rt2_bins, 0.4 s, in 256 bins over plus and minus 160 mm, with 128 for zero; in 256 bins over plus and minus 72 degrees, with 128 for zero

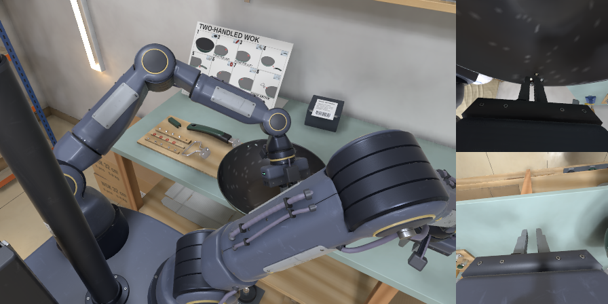R 405 -523 101, 31 0 -95, 0 100 0, 17. L 362 -256 99, -39 -49 -78, 79 -62 0, 8. Base. Camera -153 -374 746, 63 38 -67, 52 -85 0

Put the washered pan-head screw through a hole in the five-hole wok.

0 128 128 128 128 128 128 215 129 130 121 127 128 128 239 128 128 128
